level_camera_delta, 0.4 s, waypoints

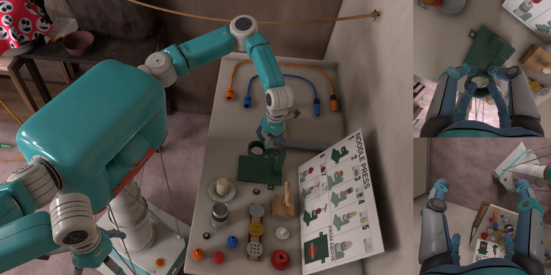R -226 771 267, 0 100 0, 52 0 85, 126, tips 0 -73 123, 72 0 123, 0 72 123, -72 0 123. L 231 977 771, 0 100 0, 92 0 -38, 30, tips 0 22 123, 21 0 123, 0 -22 123, -22 0 123. Base. Camera 1147, 1 78 63, 100 -1 0

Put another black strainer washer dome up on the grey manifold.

R500500500500500500500m500500500 L468513405500500500501t500500500i500500500m500500501r501500500 B499500501
